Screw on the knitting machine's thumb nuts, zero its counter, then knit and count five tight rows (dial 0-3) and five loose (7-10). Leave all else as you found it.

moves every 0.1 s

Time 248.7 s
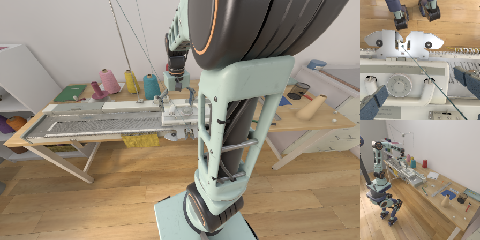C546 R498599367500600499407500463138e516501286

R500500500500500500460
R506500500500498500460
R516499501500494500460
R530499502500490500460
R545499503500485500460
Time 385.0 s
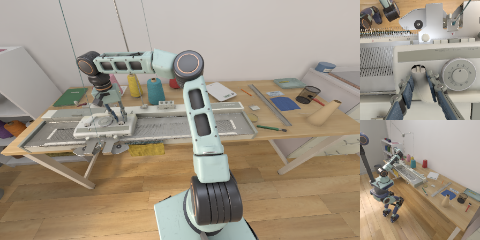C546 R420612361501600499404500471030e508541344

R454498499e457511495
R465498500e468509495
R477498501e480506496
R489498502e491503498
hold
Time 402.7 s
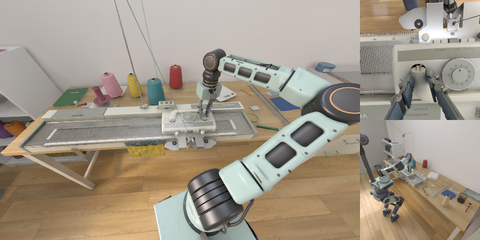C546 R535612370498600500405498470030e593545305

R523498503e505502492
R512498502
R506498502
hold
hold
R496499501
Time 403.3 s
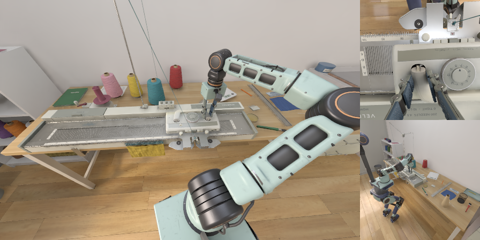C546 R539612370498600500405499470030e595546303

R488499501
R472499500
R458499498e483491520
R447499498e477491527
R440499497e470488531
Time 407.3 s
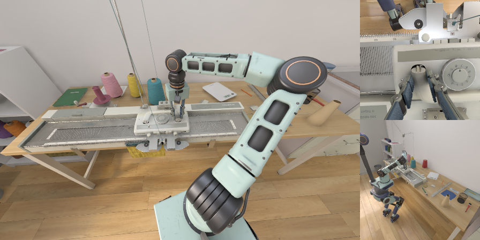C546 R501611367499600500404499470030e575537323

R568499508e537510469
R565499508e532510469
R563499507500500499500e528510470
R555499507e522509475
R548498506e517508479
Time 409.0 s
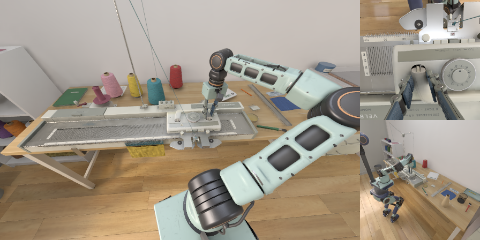C546 R540611370499600500405499470030e595546302

R500500501500500499518
hold
hold
hold
R500499500
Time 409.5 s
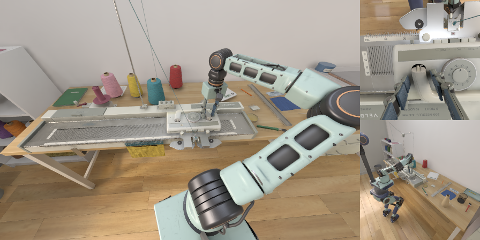C546 R540611370500600500405500470048e595545302

R499490500
R499478500500500500540
R500464499500500500540e494488497
R501454497500500500540e492485495
R502455496500500500540e492484494
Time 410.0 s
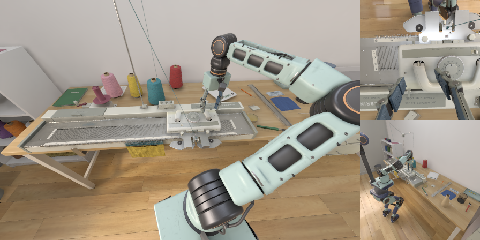C546 R540597370499600500405500470075e592540301

R502461495500500500540e489479491
R502473496500500500540e487478488
R501483498500500500535e490484492
R501492500
R501498500
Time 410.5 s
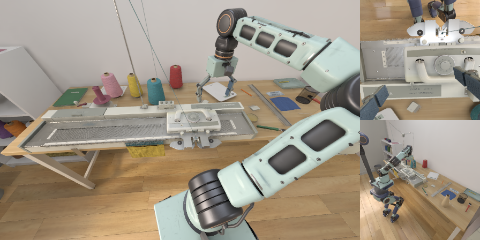C546 R541584368499600500405499470138e588532296

hold
hold
hold
hold
hold
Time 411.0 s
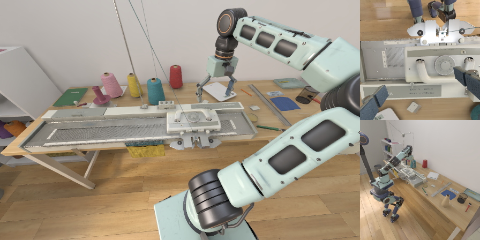C546 R541584368499600500405499470138e588532296

hold
hold
hold
hold
hold
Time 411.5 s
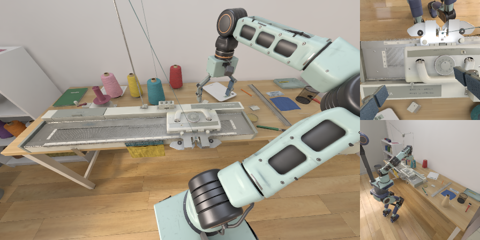C546 R541584368499600500405499470138e588532296

done
